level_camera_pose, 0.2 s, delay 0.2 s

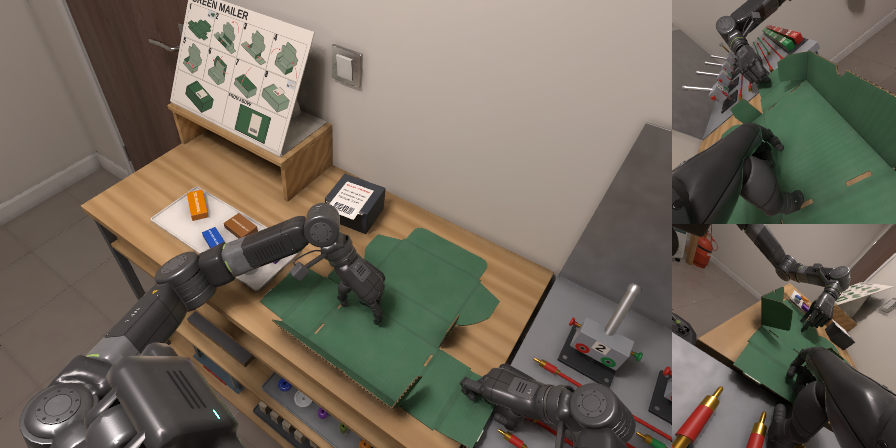R 273 860 343, -16 98 13, -77 -21 60, 25, tips 16 19 106, 16 75 108, 6 43 74, -10 41 66, -22 39 60. L 53 849 548, 1 100 1, -82 0 57, 43, tips 16 -8 124, 14 -88 125, 6 -44 73, -10 -41 65, -21 -39 59. Base. Camera 1686, 0 73 69, 100 0 0
R568715336484598513423479560025t500500500i500500500m500500500r500500500l500500500 L513712387501600501418500557043t500500500i500500500m500500500r500500500l500500500 B500500500

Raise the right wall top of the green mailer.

R564712339475595519425469559025i501499499 L513716387499600501418499557048t498504500i501498500r500500499l501500499
